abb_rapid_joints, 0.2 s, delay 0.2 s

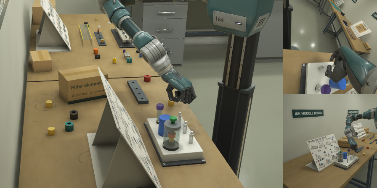R joints 77 50 -112 121 -82 37 129, 316 -32 120, -3 4 -100, -31 95 5, 6, tips 17 32 106, 18 63 108, 6 44 70, -10 41 62, -22 40 57. Torso joints 839. Base. Camera 1503 671 803, -72 -54 -43, -61 79 5
MoveAbsJ [77.1,49.9,-112.2,120.8,-82.0,37.4,128.7], vmax, fine, tool0;
g_MoveTo 6.0;
Set_thumb [17.5,32.3,105.7];
Set_index [17.7,62.8,107.7];
Set_middle [6.3,43.9,69.9];
Set_ring [-9.8,40.9,61.8];
Set_little [-21.6,39.6,56.7];
Set_torso [838.6];
Set_base [0.0,0.0,0.0];

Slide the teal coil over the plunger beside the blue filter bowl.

MoveAbsJ [79.4,51.0,-110.9,123.1,-80.7,39.5,130.3], vmax, fine, tool0;
g_MoveTo 7.0;
Set_thumb [17.5,31.3,106.7];
Set_index [17.3,62.6,107.6];
Set_middle [6.3,44.0,73.6];
Set_ring [-9.8,40.6,65.2];
Set_little [-21.0,39.5,58.7];
